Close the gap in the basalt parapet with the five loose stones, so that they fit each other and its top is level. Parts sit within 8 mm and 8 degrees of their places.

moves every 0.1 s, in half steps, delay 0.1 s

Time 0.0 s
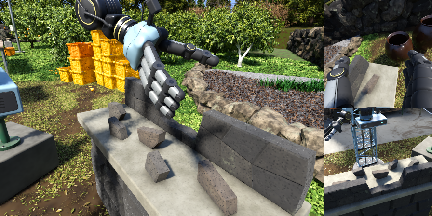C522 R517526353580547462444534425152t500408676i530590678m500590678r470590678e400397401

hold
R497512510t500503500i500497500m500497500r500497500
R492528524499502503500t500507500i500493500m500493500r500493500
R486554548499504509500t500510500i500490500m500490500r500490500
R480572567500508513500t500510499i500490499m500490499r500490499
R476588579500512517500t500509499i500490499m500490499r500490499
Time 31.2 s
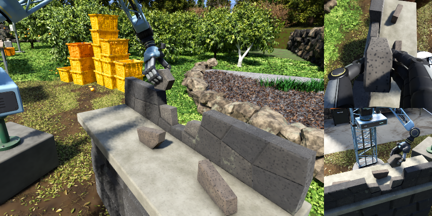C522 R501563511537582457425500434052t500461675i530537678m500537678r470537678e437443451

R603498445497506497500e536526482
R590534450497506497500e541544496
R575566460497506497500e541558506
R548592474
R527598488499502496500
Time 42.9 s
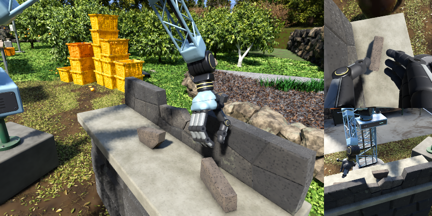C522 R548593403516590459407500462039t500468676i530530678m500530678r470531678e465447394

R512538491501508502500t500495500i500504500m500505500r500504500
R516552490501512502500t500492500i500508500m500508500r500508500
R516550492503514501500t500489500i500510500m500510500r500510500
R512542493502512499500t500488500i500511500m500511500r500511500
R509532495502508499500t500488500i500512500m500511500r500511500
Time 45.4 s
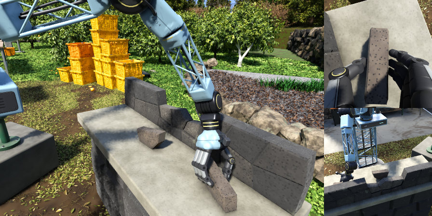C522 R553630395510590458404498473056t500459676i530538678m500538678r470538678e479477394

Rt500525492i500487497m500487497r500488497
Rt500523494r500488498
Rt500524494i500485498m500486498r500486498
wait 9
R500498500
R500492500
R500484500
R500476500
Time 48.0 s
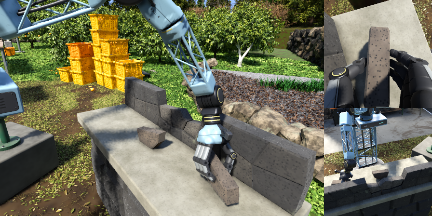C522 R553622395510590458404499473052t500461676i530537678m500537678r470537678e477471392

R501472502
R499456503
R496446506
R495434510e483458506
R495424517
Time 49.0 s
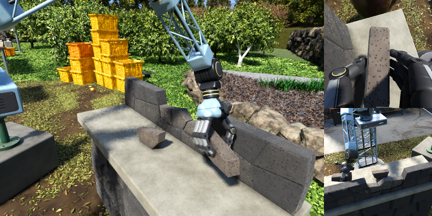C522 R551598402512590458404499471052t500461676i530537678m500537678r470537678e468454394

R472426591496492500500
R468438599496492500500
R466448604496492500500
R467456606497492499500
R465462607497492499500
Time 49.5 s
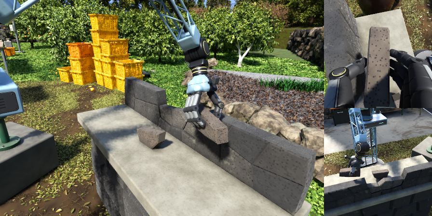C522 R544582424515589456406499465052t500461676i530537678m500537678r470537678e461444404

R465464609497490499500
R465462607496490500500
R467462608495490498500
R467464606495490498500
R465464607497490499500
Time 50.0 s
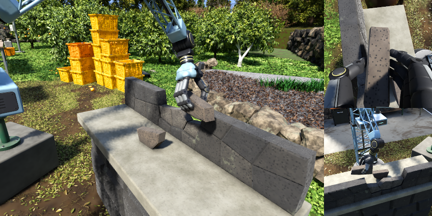C522 R536575450520587455410499457052t500461676i530537678m500537678r470537678e456443417

R465462607497490499500
R465462607497490499500
R465464607497490497500
R464466605497492497500
R466468604497492497500e477514564
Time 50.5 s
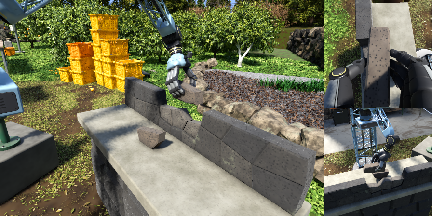C522 R529569474524586455413498450052t500461676i530537678m500537678r470537678e452444431

R465476602497492499500e480520563
R468486597497492499500e483526559
R470500586499494498500e487530556
R474512575499494498500
R479524563
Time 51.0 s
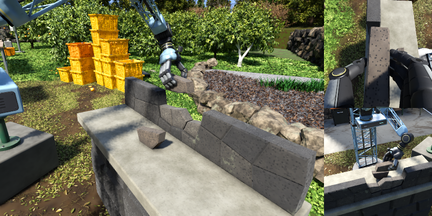C522 R520566501529584455417498444052t500461676i530537678m500537678r470537678e447450446

R483534551499496498500
R487540535
R491540522499496498500
R494534513
R496528508
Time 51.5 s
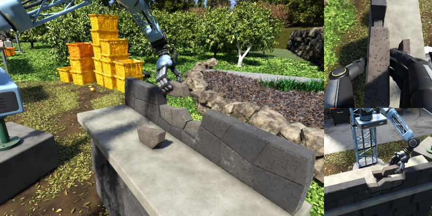C522 R517575512530584455418498442052t500461676i530537678m500537678r470537678e447460455

R497522503
R498514501
R498502501
hold
hold
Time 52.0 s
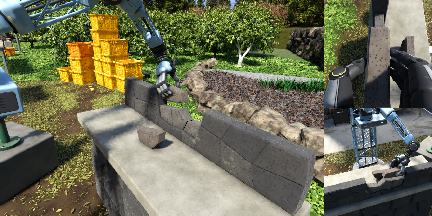C522 R516584514531584455419499441052t500461676i530537678m500537678r470537678e448465457

R497490499
hold
hold
Ri500485496
R497488499
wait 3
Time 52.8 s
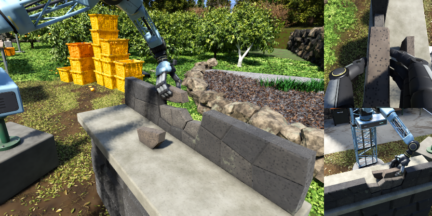C522 R516584513531584455419499441052t500461676i530537678m500537678r470537678e448464457

R493500505
R490512508
R488526513
R488530513497498499500
R490526512
R489520510
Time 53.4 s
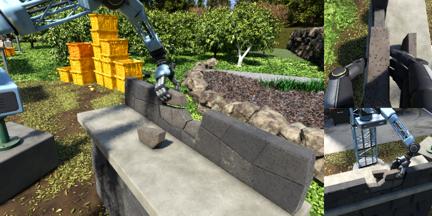C522 R515590515531584455419498441052t500461676i530537678m500537678r470537678e448469459

R493512509
R493504505
R495496504
R496492501
hold
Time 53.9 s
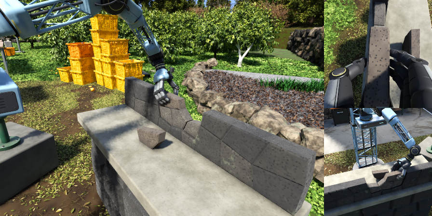C522 R513595517532583455419498441052t500461676i530537678m500537678r470537678e448472462

hold
R499500498t500512497i500493498m500493498r500493498
Rt500501500i500500501m500499500r500499500
Rt500499500i500501500m500501500r500501500
Ri500501500
Rt500500499i500501500m500501500r500501500
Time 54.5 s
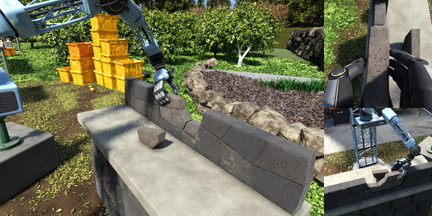C522 R513595517532583455420498441055t500459676i530538679m500537678r470537678e448473462

R497502499i500502500m500502500r500502500
Rt500496500i500505500m500505500r500505500
Rt500492500i500508500m500508500r500508500
Rt500488500i500510500m500510500r500510500
R498502501t500488500i500511500m500511500r500511500
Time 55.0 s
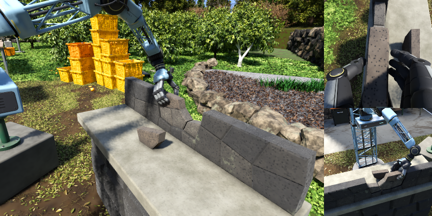C522 R513595517532583455420498441064t500455676i530542679m500542678r470542678e448473462

Rt500492500
Rt500496500r500505500
R500500500
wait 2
R499476498
R498448494
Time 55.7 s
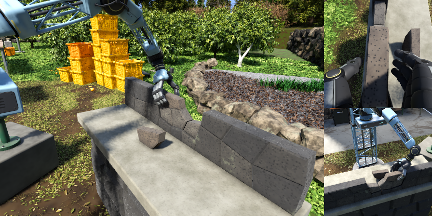C522 R513595517532583455420498441085t500445676i530553679m500553678r470553678e448473462

R488420485
R474414469499498498500
R451434443497496497500
R430464421492496495500e462406467
R420502410492496495500e462424478
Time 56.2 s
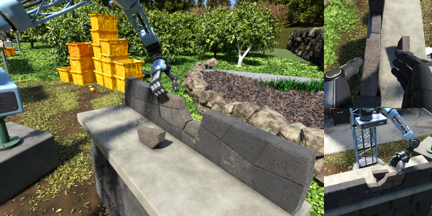C522 R508579511534583455421500439085t500444676i530553679m500553678r470553678e444456455

R420530410489494493500
R423550413489494493500
R427562418489494493500
R436568430492496495500
R449572442494496496500
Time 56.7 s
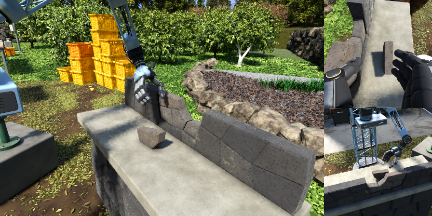C522 R490586489542577451424500435085t500444676i530553679m500553678r470553678e436444453

R465570462495496498500
R478564474
R487550488497500499500
R495538493
R499520498
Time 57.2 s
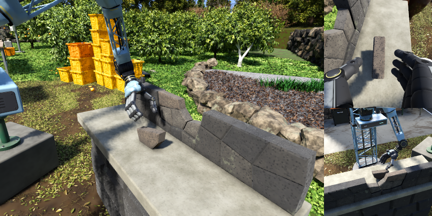C522 R481602479545573449426500433085t500444676i530553679m500553678r470553678e436450459

hold
hold
hold
hold
hold
hold
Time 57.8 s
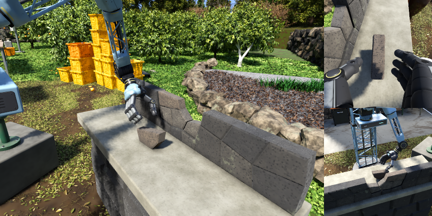C522 R481605479545573449426500433085t500444676i530553679m500553678r470553678e437452460

R502498499
hold
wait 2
R504522494500498500500t500502500i500499500m500499500r500498500
R510546486t500506500i500495500m500495500r500495500
R517572477t500509500i500492500m500492500r500492500
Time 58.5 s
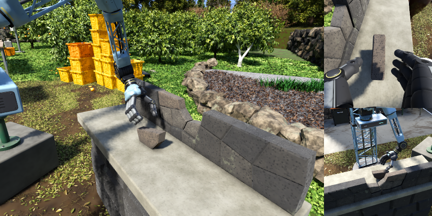C522 R482607478546573449426500433084t500445676i530552679m500552678r470552678e437453460

R521580475499498498500t500511500i500489500m500489500r500490500
R521578475t500512500i500489500m500489500r500489500
R518570480t500512500i500488500m500488500r500488500
R515554484t500512500i500488500m500488500r500488500
R512538487t500501499i500500499m500499499r500500499
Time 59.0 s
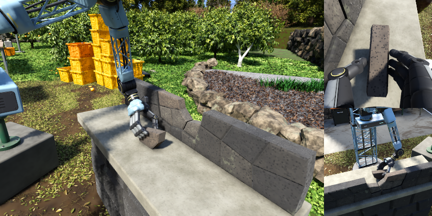C522 R486625472547572449427499432055t500460676i530538679m500538679r470538678e443467464

R507520495t500508498i500497499m500497499r500498499
R504510499t500518495i500492497m500492497r500493497
Rt500523493i500488497m500488497r500489497
Rt500521494r500489498
Rt500524493i500485497m500485497r500486497
hold
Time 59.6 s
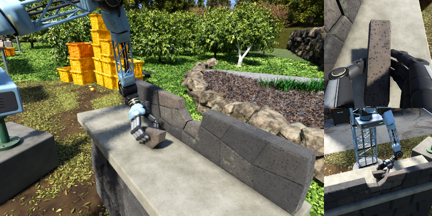C522 R488629471547573450427500432052t500462675i530537678m500537678r470537677e444471465

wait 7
R500490500
R500480500
R500464500
R500446500
R501430502500498500500
R500414504500492500500
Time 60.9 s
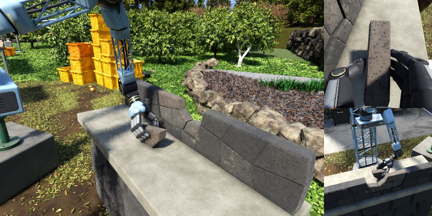C522 R488625471547573450427500432052t500462675i530537678m500537678r470537677e444466463

R503404503503476501500
R506402500503458501500
R511408496501442502500
R516416496501434504500
R520424497501430504500
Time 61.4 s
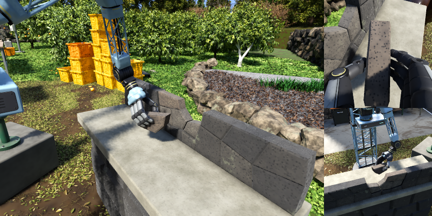C522 R489606472555574462442500418052t500462675i530537678m500537678r470537677e437445454

R524432495501430504500
R524440495501434504500
R526446497500436504500
R527452499500438504500
R531456497500440504500
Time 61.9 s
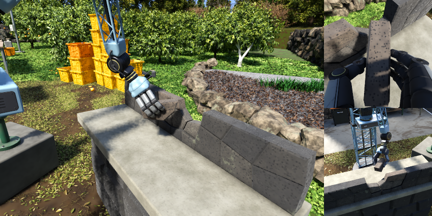C522 R496590472563578502503500400052t500462675i530537678m500537678r470537677e432427436

R532460499501444504500
R533462496501448502500
R530466500501450502500
R532468499499450503500
R532470499499452503500
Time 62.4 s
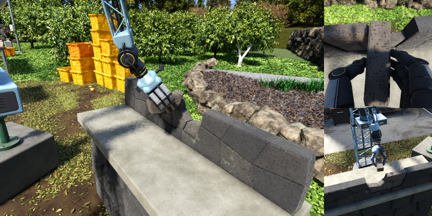C522 R503583473552580529549500413052t500462675i530537678m500537678r470537677e438422414

R533472498501454502500
R532474501501456502500
R535474502501456502500
R537474503499454503500
R539476501499454503500
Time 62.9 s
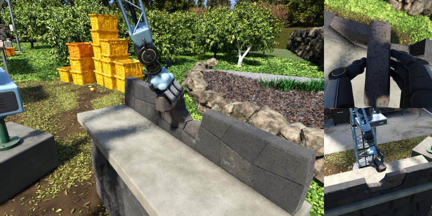C522 R510579473534583544579500439052t500462675i530537678m500537678r470537677e447425391

R543474501499450503500
R551474505498440501500e559582406
R558472506498432501500e563594421
R562474507498430501500e563600445
R560474508501436502500e560598472
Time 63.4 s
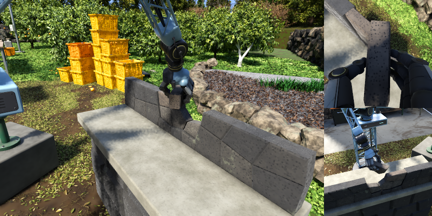C522 R521575475509585551598500483052t500461675i530537678m500537678r470537677e460441370

R558478508500442500500
R554484508500446500500
R552492509497452499500
R548500508497458499500
R541508508499464498500
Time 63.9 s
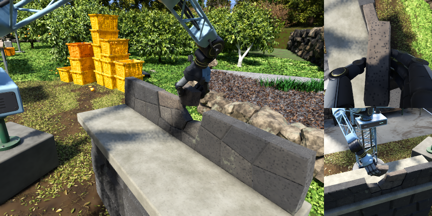C522 R535573477482586547594501533052t500462675i530537678m500537678r470537677e473463370

R532514507499470498500
R523520504499476498500
R512520504499482498500
R504518500500486500500
R502510499500492500500
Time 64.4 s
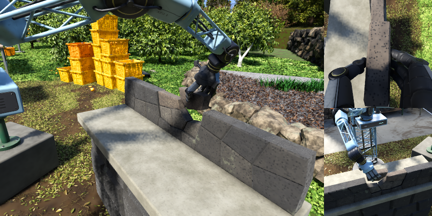C522 R543580478472587540583501556052t500462675i530537678m500537678r470537677e479478380

hold
R499492498
hold
hold
hold
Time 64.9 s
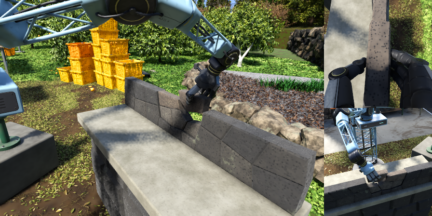C522 R543583478470587539581501559052t500462675i530537678m500537678r470537677e480480381

hold
hold
R497488499
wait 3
R502502495
R502516493e509522495
R503532490502498499500e508532488
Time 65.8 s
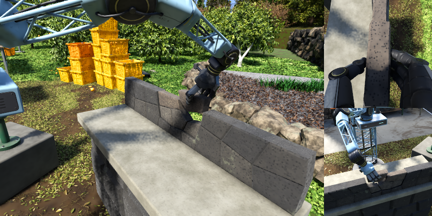C522 R543583478471587539581501559052t500462675i530537678m500537678r470537677e480480381

R505538490e508530493
R505534490
R502526493502502499500
R502516495
R502508493
